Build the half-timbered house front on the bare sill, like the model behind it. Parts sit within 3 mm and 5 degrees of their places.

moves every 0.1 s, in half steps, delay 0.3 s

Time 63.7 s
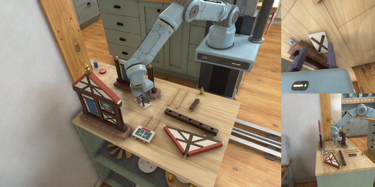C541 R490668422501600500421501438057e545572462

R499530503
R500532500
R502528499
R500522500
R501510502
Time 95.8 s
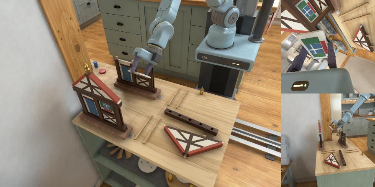C541 R499619412458566437564570530058e554533496

R489512585492482530500
R493522588491480528500
R500532580491480524500
R503538567491482518500
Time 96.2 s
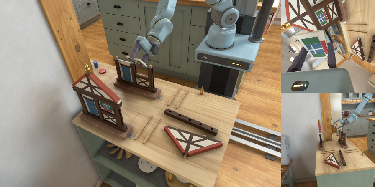C541 R494617430449550430541586531058e550531511

R504536545492488511500
R502530523496494506500
R502520508499498503500
R500510504
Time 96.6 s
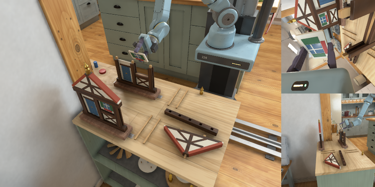C541 R494623447452536420520593530058e542536525

hold
hold
hold
R498502501
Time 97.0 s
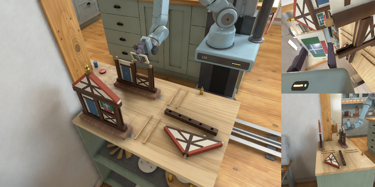C541 R494628451453533418517595528058e537540528

R498506501
R498512501
R500514500
R500516500
R500514500e490512502
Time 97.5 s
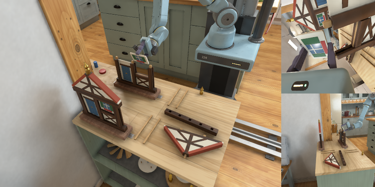C541 R494629451453533418517594528058e537541528

R500512500e490510502
R500508500e494508501
R499504498e497504499
R499502498e497502499
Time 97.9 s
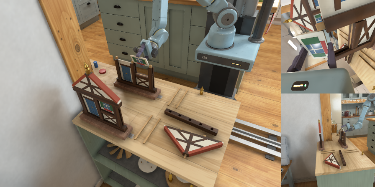C541 R494632451453533418517594528058e535543528

R499502498e499502498
R496502497e499502498
R496500497e497504499
R498500496497502504500
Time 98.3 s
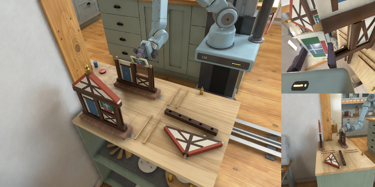C541 R494633451453533418517595528058e534545528

R499500498490502507500
R500502500481500511500
R501502502474500515500
R502504499472500516500
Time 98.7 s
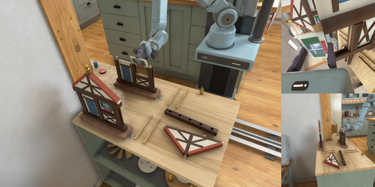C541 R493633450452530418515595526058e533545528

R500506500470500516500
R501506502470500516500
R501504502481500511500
hold
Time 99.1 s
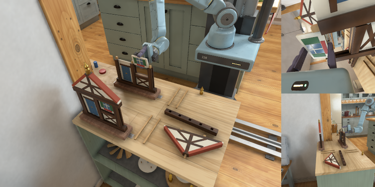C541 R493634450449509414505600508058e526556532

hold
hold
R501512502
R501526502498500501500
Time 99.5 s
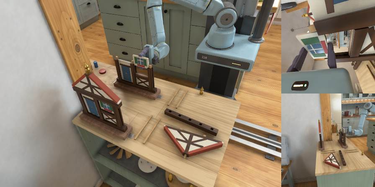C541 R494634450449496414498600496058e520566536

R500536500
R500538500
R500532500
R500522500e492524502
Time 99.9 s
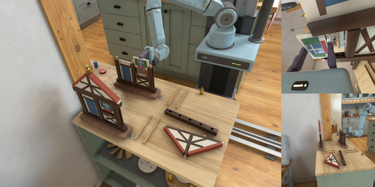C541 R494638451449495414498600496058e519569536

R500510500e496514506
hold
hold
hold
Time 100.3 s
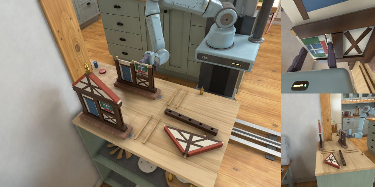C541 R494644450449495414498600496058e516576536

hold
R500500500500500500510
R500500500500500500507
hold
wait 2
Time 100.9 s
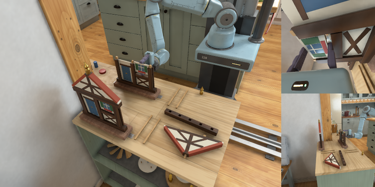C541 R494644450449495414498600496058e516577537

R502500504
R503500505
R503500507
R505500506
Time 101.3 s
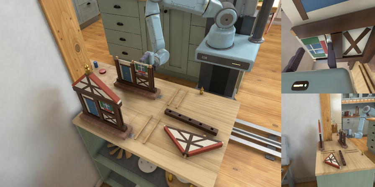C541 R494644450449495414498600496068e516577537

R506500508
R507500510
R510500515
R515500522500498500471
